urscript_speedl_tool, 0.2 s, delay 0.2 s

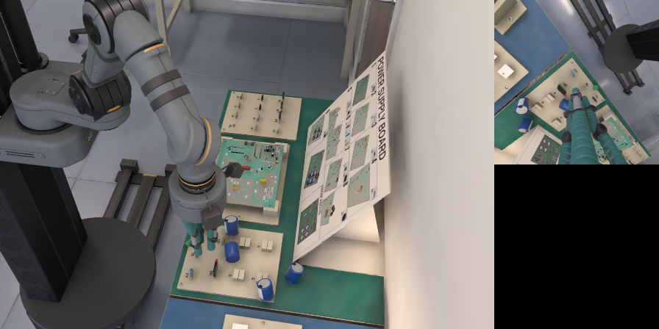R -87 900 620, -1 100 2, -100 -1 8, 17. Base. Camera 1775, 0 73 68, 100 0 0

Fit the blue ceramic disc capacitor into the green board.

speedl(in_tool([0.054, 0.040, 0.013, -0.01, 0.01, -0.55]), a=5)
rq_move(222)
set_base([0.000, 0.000, 0.00])
